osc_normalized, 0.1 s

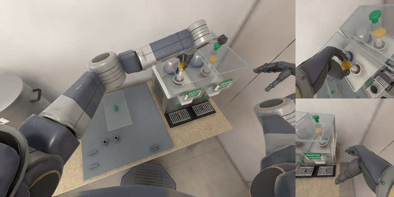R 561 -497 356, -4 50 -87, 100 8 0, 96, tips 15 -12 123, 21 106 124, 4 106 125, -13 107 122, -28 104 102. L 605 -126 379, -3 -6 -100, -99 -14 4, 31, tips 13 -23 124, 24 -68 126, 5 -70 125, -10 -43 56, -22 -42 51. Base. Head 6 57. Camera 105 4 818, 54 5 -84, 10 -100 0

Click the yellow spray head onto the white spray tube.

[0.000, 0.000, 0.000, 0.000, 0.000, 0.000, -1.00, 0.000, 0.000, 0.000, 0.000, 0.000, 0.000, 0.000, 0.000, 0.000, 0.000, 0.000, 0.000, 0.000, 0.000, 0.000, 0.000, 0.001, -0.016, 0.000, 0.000, 0.000, 0.67, 0.000, 0.000, 0.000, 0.000, 0.000, 0.000, 0.000, 0.000, 0.000, 0.000, 0.000, 0.000, 0.000, 0.000, 0.000, 0.000, 0.000, 0.000, 0.000, 0.000]
